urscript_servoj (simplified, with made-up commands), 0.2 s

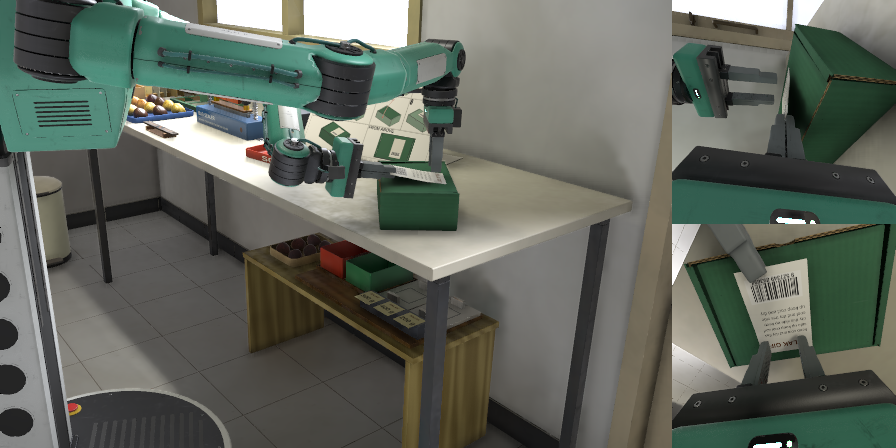R joints 80 8 -81 57 -103 90 62, 727 -19 111, -1 0 -100, 23 97 0, 35. L joints 68 13 -106 101 -14 -97 14, 632 -12 97, 98 10 -16, -17 4 -98, 0. Torso joints 634. Base. Camera 255 -1302 483, 19 92 -35, 98 -20 0
right: servoj([1.3891, 0.1315, -1.4191, 0.9927, -1.7901, 1.5792, 1.0826])
right: rq_move(173)
left: servoj([1.1860, 0.2289, -1.8554, 1.7605, -0.2506, -1.6999, 0.2391])
left: rq_move(255)
set_torso([0.634])
set_base([0.000, 0.000, 0.0000])

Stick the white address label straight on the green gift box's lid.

right: servoj([1.3711, 0.1289, -1.4280, 0.9826, -1.7998, 1.5564, 1.0771])
left: servoj([1.1826, 0.2281, -1.8570, 1.7552, -0.2533, -1.6959, 0.2416])
set_base([0.000, 0.000, 0.0002])
